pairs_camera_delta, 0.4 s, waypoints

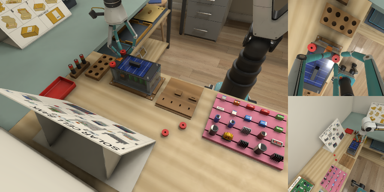R -91 -191 754, 7 60 80, 54 -69 47, 37, tips 0 -25 199, 21 12 199, -22 12 199. Base. Camera 1409, -7 -60 -79

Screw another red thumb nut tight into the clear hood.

position x=-1 y=-1 z=+0 rotation rx=-1.5 ry=-9.2 rz=-12.4 grip=-1 thumb thumb_x=+0 thumb_y=+0 thumb_z=+0 index index_x=+0 index_y=+0 index_z=+0 middle middle_x=+0 middle_y=+0 middle_z=+0 | base forward=+0 left=+0 turn_left=+0.0
